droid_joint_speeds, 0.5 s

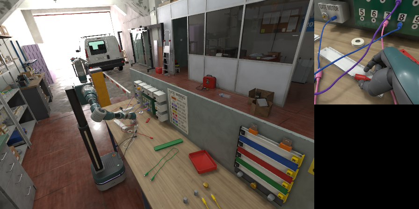R joints -9 75 -32 115 -110 7 -149, 404 -209 900, 4 59 -80, 99 6 10, 11, tips 15 28 124, 15 65 126, 7 43 71, -9 40 65, -21 39 56. Torso joints 799. Base. Camera 1 -1700 1763, 40 81 -44, 86 -49 -11

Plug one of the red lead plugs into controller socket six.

[0.03, 0.00, -0.05, -0.02, 0.04, -0.04, -0.03, 0.86, 0.000, 0.000, 0.000, 0.000, 0.000, 0.000, 0.000, 0.000, 0.003, 0.000, -0.001, 0.000, 0.000, -0.001, 0.004, 0.000, 0.000, 0.000, 0.000]
